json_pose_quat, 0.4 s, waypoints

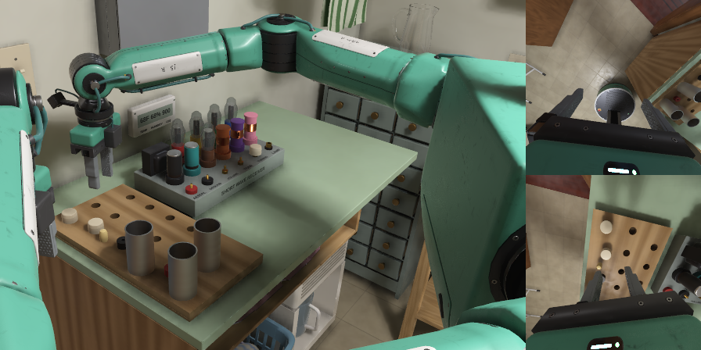R 727 -303 1043, 1 -1 -100, -9 -100 1, 42. L 622 136 1165, 0 0 -100, 0 -100 0, 110. Base. Camera 310 555 1572, 9 -87 -49, -99 -14 6
{"right": {"position": [0.727, -0.303, 1.043], "rotation": [0.003, 0.999, -0.047, 0.003], "gripper": 0.042}, "left": {"position": [0.622, 0.136, 1.165], "rotation": [0.001, -1.000, 0.000, 0.001], "gripper": 0.110}, "base": [0.000, 0.000, 0.000]}

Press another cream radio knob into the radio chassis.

{"right": {"position": [0.741, -0.284, 0.983], "rotation": [0.000, 0.999, -0.048, 0.005]}}
